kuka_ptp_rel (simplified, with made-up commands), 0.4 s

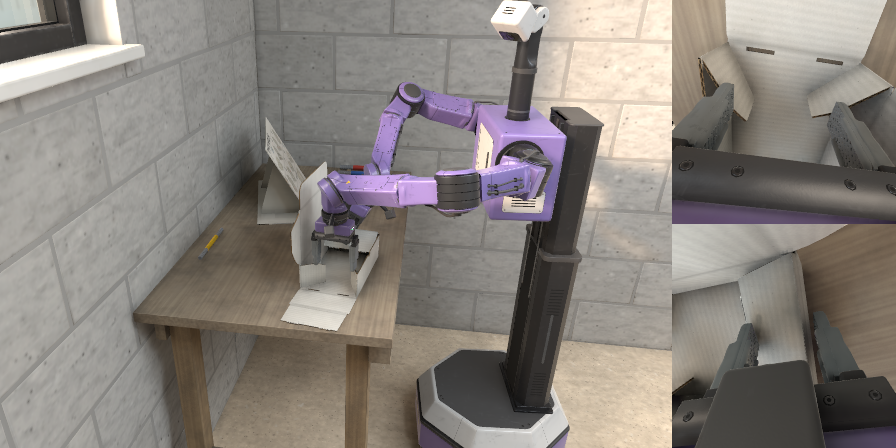R joints 109 -3 58 86 -74 -68 125, 517 80 64, 39 1 -92, -23 -97 -11, 56. L joints 103 50 66 92 -55 -91 -40, 541 273 81, -1 0 -100, 96 -27 -1, 92. Torso joints 718. Base. Camera 456 1559 801, 6 -90 -43, -100 -7 0

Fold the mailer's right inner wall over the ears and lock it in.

R: PTP_REL {A1 -0.88, A2 -7.14, A3 -5.42, A4 -1.34, A5 -3.31, A6 -8.68, A7 7.65}
L: PTP_REL {A1 -0.03, A2 -0.06, A3 -0.01, A4 0.00, A5 -0.04, A6 0.03, A7 0.05}
L: GRIP(91.8)
